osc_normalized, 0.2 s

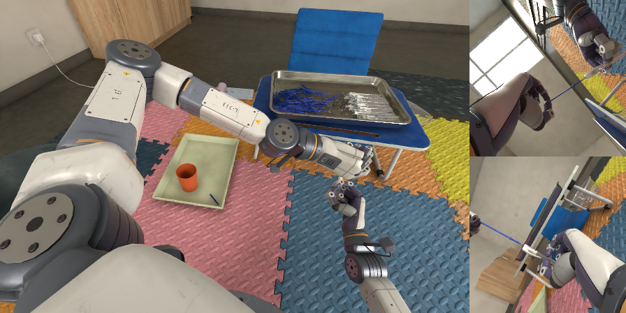R 590 103 213, 15 97 21, 99 -16 3, 0, tips 19 36 106, 20 54 108, 6 45 62, -10 43 56, -22 42 51. L 585 78 366, 96 -25 -14, 28 94 20, 0, tips 18 -39 106, 19 -52 108, 6 -44 64, -10 -42 57, -22 -41 52. Base. Head 42 46. Camera 110 54 735, 51 47 -72, 67 -74 0

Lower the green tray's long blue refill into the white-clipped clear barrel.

[0.000, 0.000, 0.000, 0.000, 0.000, 0.000, 1.00, 0.000, 0.000, 0.000, 0.000, 0.000, 0.000, 0.000, 0.000, 0.000, 0.000, 0.000, 0.000, 0.000, 0.000, 0.000, 0.000, 0.000, -0.041, 0.000, 0.000, 0.000, 1.00, 0.000, 0.000, 0.000, 0.000, 0.000, 0.000, 0.000, 0.000, 0.000, 0.000, 0.000, 0.000, 0.000, 0.000, 0.000, 0.000, 0.000, 0.000, 0.000, 0.000]
